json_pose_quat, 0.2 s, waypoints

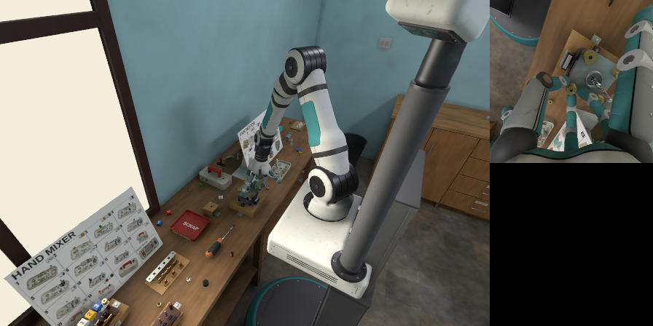R 408 -170 121, 2 14 -99, 91 -42 -4, 21, tips 0 -18 147, 110 -36 132, 11 15 147, -11 15 147, -111 -36 131. Base. Camera -21 662 958, 41 -69 -60, -85 -52 2
{"arm": {"position": [0.408, -0.170, 0.121], "rotation": [0.053, -0.841, -0.536, -0.046], "gripper": 0.021, "thumb": [0.000, -0.018, 0.147], "index": [0.110, -0.036, 0.132], "middle": [0.011, 0.015, 0.147], "ring": [-0.011, 0.015, 0.147], "little": [-0.111, -0.036, 0.131]}, "base": [0.000, 0.000, 0.000]}

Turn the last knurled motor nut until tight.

{"arm": {"position": [0.408, -0.171, 0.121], "rotation": [0.054, -0.833, -0.549, -0.045], "gripper": 0.011, "thumb": [0.000, -0.013, 0.147], "index": [0.112, -0.037, 0.129], "middle": [0.008, 0.011, 0.147], "ring": [-0.007, 0.010, 0.147], "little": [-0.113, -0.037, 0.129]}}
